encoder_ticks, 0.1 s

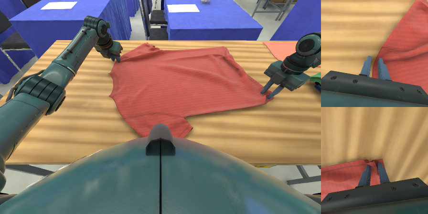R joints 67 68 -69 86 82 -91 80, 464 -446 815, -2 -1 -100, -90 -44 2, 22. L joints 64 18 -41 52 38 -78 2, 700 233 819, 42 -1 -91, -24 -97 -10, 20. Torso joints 298. Base. Head 0 54. Camera 102 0 1216, 59 0 -81, 0 -100 0
2812,2825,1267,3027,2978,1018,2959,22,2780,2253,1584,2636,2483,1158,2074,20,298,0,0,2048,2048,2662

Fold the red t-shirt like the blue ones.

2810,2820,1266,3022,2975,1021,2958,17,2782,2251,1583,2632,2482,1159,2073,20,297,0,0,2048,2049,2662
